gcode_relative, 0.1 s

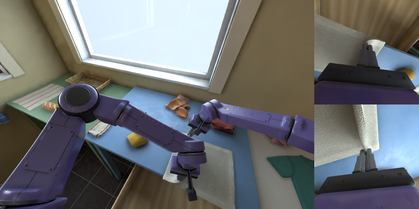R 541 -114 903, 7 26 -96, 25 93 27, 6. L 312 -57 915, 0 2 -100, 5 100 2, 3. Base. Head 9 41. Camera 134 13 1453, 74 11 -66, 15 -99 0

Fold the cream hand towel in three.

T1 G91 G1 X-1.8 Y-4.9 Z-2.8 A0.8 B-0.2 C0.0 S7.1
T2 G91 G1 X-1.7 Y-5.3 Z-4.0 A0.7 B-0.1 C0.0 S0.0
